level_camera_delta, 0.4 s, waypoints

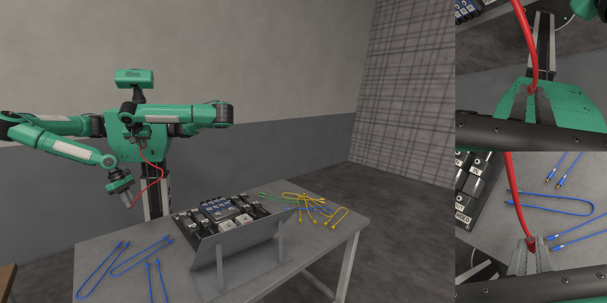R -434 506 854, 38 92 -12, -34 2 -94, 13. L -399 269 977, -3 81 58, -100 0 -6, 13. Base. Camera 706, 0 29 96, 100 -1 0

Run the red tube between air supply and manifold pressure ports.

R498500500500500500487 L497500499500500500487 B494521514
